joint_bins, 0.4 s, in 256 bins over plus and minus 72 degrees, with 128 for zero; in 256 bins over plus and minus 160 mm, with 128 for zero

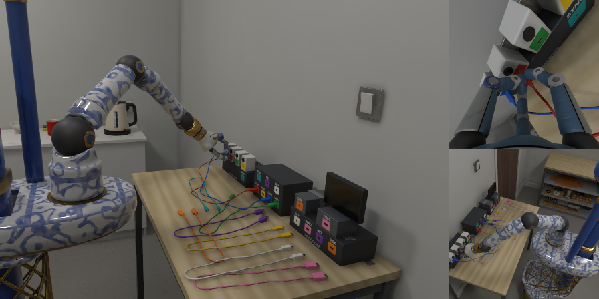R joints -51 54 -19 86 105 -18 113, 666 331 92, 76 0 -65, -65 0 -76, 3, tips 0 -4 142, 12 2 145, -12 2 145. Torso joints 513. Base. Camera 59 -1050 547, 38 88 -27, 92 -39 4

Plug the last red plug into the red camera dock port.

131 129 130 125 130 127 124 2 128 128 128 128 128 128 128 128 128 128 128 128 128
